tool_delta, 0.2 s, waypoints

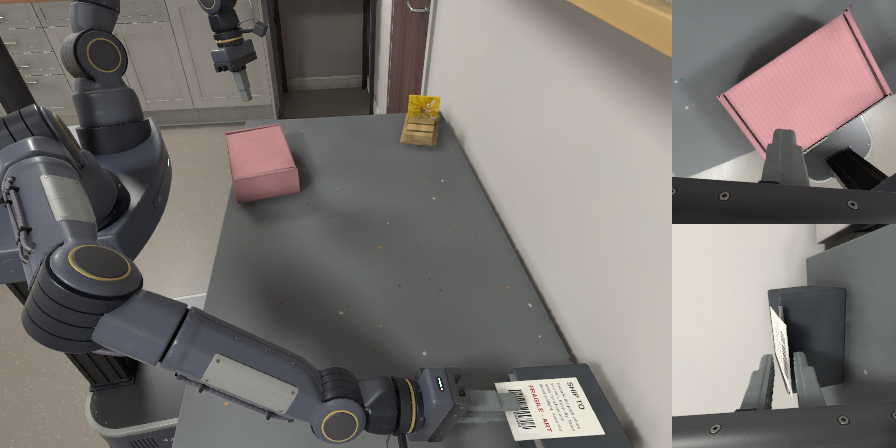R 203 548 249, 98 19 6, -19 98 0, 19. L -237 441 988, 14 98 -15, -39 -8 -92, 0. Base. Camera 629, -2 66 75, 100 3 0

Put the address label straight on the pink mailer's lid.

R500499500500500499481 L500500500500500500501 B500500500
